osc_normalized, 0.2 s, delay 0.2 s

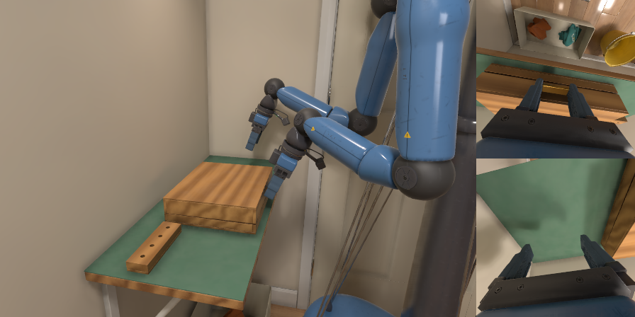R 499 -244 112, 34 3 -94, -9 100 0, 94. L 351 54 63, 40 4 -92, -10 100 0, 50. Base. Camera 174 861 430, 31 -90 -31, -94 -33 1

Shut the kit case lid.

[0.000, 0.000, 0.000, 0.000, 0.000, 0.000, -0.99, 0.000, 0.000, 0.000, 0.000, 0.000, 0.000, -0.40, 0.000, 0.000, 0.000]
